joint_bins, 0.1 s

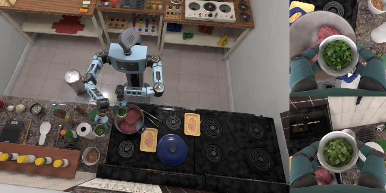R joints 100 12 -71 58 -129 86 -39, 707 -107 353, 70 -12 -71, -17 -98 0, 78, tips 19 -47 131, 19 48 131, -19 46 131, -19 -45 131. L joints 92 16 -85 103 -120 95 4, 514 -6 193, 55 3 -83, 16 -99 6, 76, tips 18 47 131, 19 -45 131, -19 -45 131, -19 45 131. Torso joints 765. Base. Camera 857 238 1490, -36 -4 -93, -11 99 -1

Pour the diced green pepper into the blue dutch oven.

128 128 128 128 128 128 128 146 128 128 128 128 128 128 128 128 128 128 128 128 124 130 136 122 138 125 129 138 128 128 128 128 128 128 128 128 128 128 128 128 128 128 128 128
